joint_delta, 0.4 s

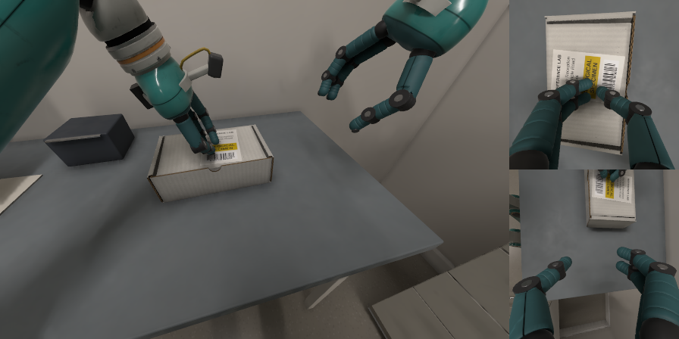R joints 31 49 -3 124 73 -98 42, 410 -218 925, 21 42 -88, 97 2 24, 66, tips 0 -42 145, 12 41 147, -12 41 147. L joints 49 10 -23 99 35 -105 47, 473 -1 846, 15 -31 -94, -99 -1 -16, 6, tips 0 12 145, 12 -11 146, -12 -12 146. Torso joints 468. Base. Head -14 42. Camera 187 -20 1025, 72 -18 -67, -24 -97 0

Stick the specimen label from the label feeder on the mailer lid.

R504501502500502498501501t500500500i500500500m500500500 L498500499492499506497504t500505502i500497500m500499502 T499 E500500
